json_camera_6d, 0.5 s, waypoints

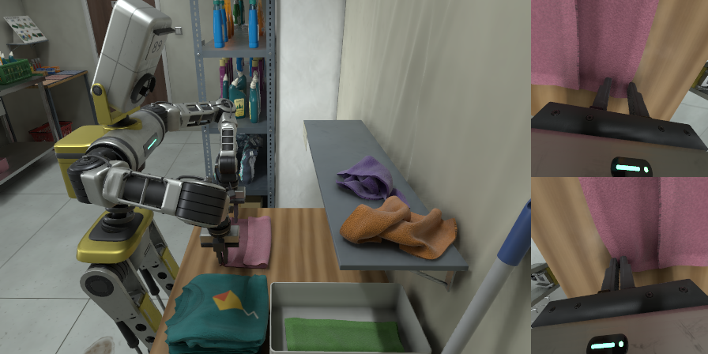R -131 253 1090, 2 82 57, 100 0 -3, 5. L -128 154 1288, 1 94 35, -100 0 3, 29. Base. Camera 1559, -1 -89 -45
{"right": {"position": [-0.131, 0.253, 1.090], "rotation": [0.020, -0.568, 0.823, 1.000, -0.003, -0.026], "gripper": 0.005}, "left": {"position": [-0.128, 0.154, 1.288], "rotation": [-0.027, 0.349, -0.937, -1.000, -0.003, 0.027], "gripper": 0.029}, "base": [0.000, 0.000, 0.000]}

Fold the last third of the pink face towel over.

{"right": {"position": [-0.129, 0.256, 1.091], "rotation": [0.022, -0.566, 0.824, 1.000, -0.002, -0.028], "gripper": 0.007}, "left": {"position": [-0.124, 0.155, 1.289], "rotation": [-0.022, 0.348, -0.937, -1.000, -0.007, 0.021], "gripper": 0.021}, "base": [0.000, 0.000, 0.000]}
